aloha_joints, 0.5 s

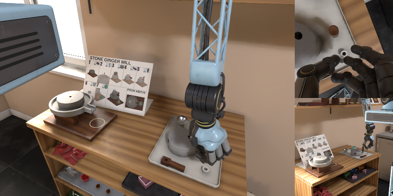R joints 36 70 -12 116 -19 -24 108, 435 -418 97, 18 -22 -96, -62 -79 7, 6, tips 0 -21 177, 30 24 178, 0 9 177, -30 -17 150. Torso joints 907. Camera -44 -301 596, 83 20 -51, 24 -97 2
[0.620, 1.225, -0.211, 2.029, -0.333, -0.410, 1.888, 0.04, 0.000, -0.021, 0.177, 0.030, 0.024, 0.178, 0.000, 0.009, 0.177, -0.030, -0.017, 0.150, 0.907]

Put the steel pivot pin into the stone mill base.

[0.414, 1.153, -0.220, 2.203, -0.278, -0.510, 1.824, 0.00, 0.000, -0.011, 0.173, 0.030, 0.025, 0.178, 0.000, -0.005, 0.171, -0.030, -0.017, 0.150, 0.908]
